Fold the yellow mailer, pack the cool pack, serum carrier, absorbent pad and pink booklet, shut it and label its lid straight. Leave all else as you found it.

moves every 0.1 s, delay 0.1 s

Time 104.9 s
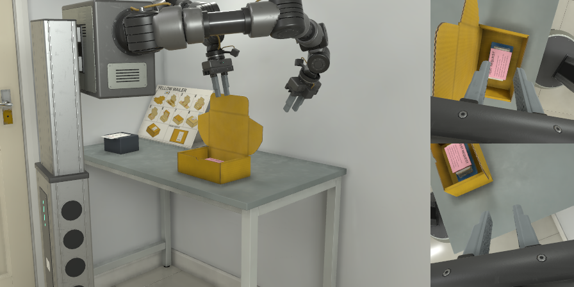C512 R565560687467582546583502556030e549485605 L509548710519597488428506431026e461470766

L557476513495501493490
L565491521495500493500e508505492
R501501500 L566498523496500493491e511508488
L561500523496500493500e514510485
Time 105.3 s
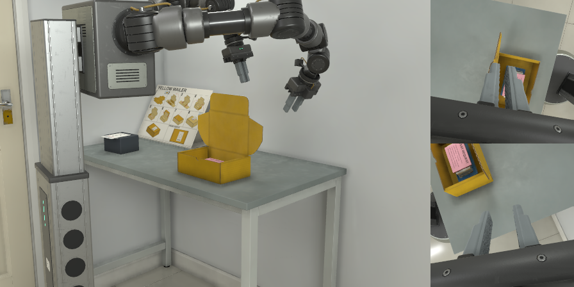C512 R565561688466582546582502557030e549485605 L532539716528594481428508431003e461467764

L551500519497501494500e514510484
L532500512
L513502506500500498500
hold
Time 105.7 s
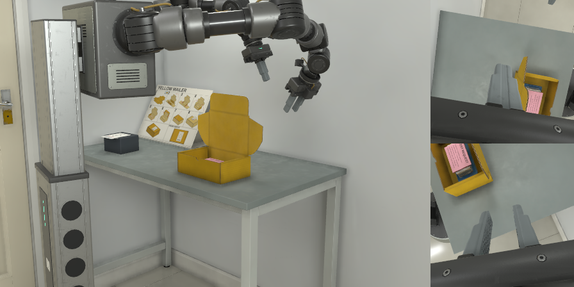C512 R565561687466582546583502556030e549485605 L549538722534591478427510432000e466470758

hold
hold
hold
B499500501
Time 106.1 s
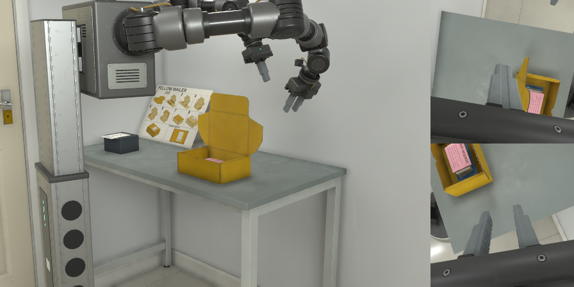C512 R565561687466582546582502556030e549485605 L549539723534591478428511432000e466470758

B493500511
B483500529
R497498501 B473499547
L494497502 B469498557
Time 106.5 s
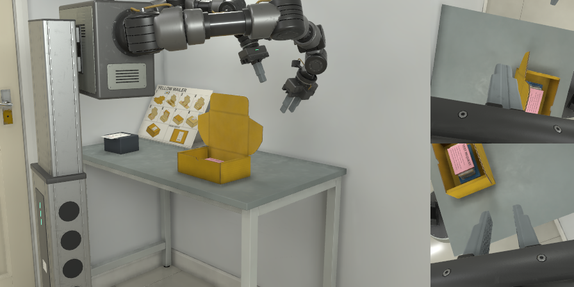C512 R561562692464582545580502560030e548485608 L543540726535592480431510429000e461470758

R494496503 B471498553
B479499538
R504502499 L504502498500500500500
R508504496 L508503496
